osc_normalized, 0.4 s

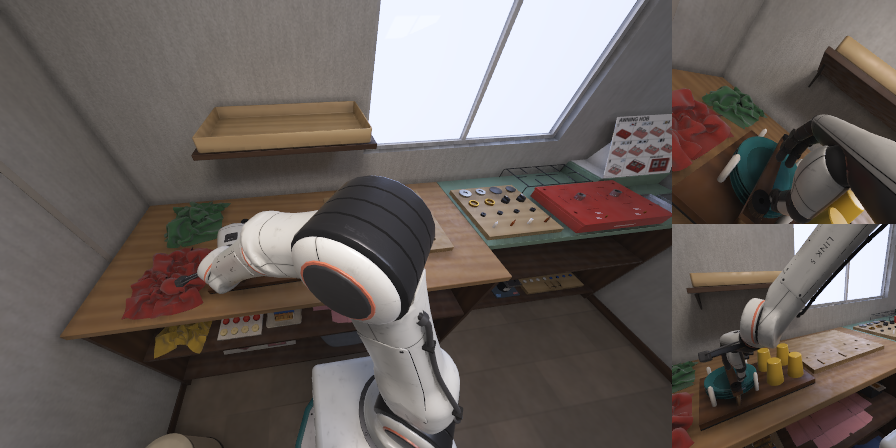R 543 406 974, 34 5 -94, 93 16 34, 46, tips 17 32 176, 34 100 178, 9 100 178, -14 57 94, -31 56 84. Base. Head -8 45. Camera 22 146 1590, 70 -10 -70, -14 -99 0

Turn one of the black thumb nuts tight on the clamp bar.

[-0.049, -0.035, 0.004, 0.000, 0.000, 0.000, 0.18, 0.021, -0.004, 0.004, 0.000, 0.000, 0.000, 0.000, 0.000, 0.000, 0.000, 0.000, 0.000, 0.000, 0.000, 0.000, 0.000, 0.000, 0.000, 0.000, 0.000]
